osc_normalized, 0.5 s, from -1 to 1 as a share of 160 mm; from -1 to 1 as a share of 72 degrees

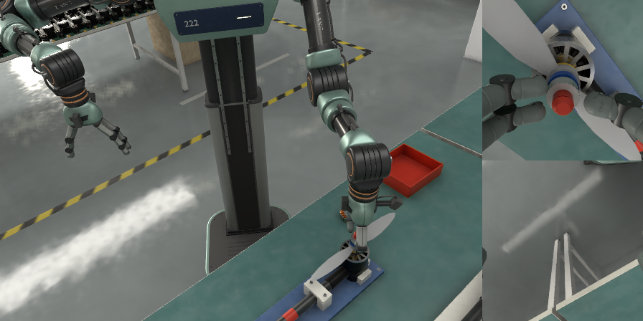R 322 -352 294, 0 0 -100, 0 100 0, 126, tips 0 -75 146, 12 74 147, -12 74 147. L 561 270 137, 0 0 -100, 99 -15 0, 28, tips 0 25 129, 12 -19 131, -12 -20 131. Base. Camera 1121 47 868, -77 -3 -64, 4 99 -10

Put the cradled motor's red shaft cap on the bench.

[0.000, 0.000, 0.000, 0.000, 0.000, 0.000, -1.00, 0.000, 0.000, 0.000, 0.000, 0.000, 0.000, 0.000, 0.000, 0.000, 0.006, -0.005, 0.025, -0.006, -0.001, -0.006, 0.83, 0.000, -0.060, 0.002, 0.000, 0.076, 0.002, 0.000, 0.069, 0.001, 0.000, 0.000, 0.000]
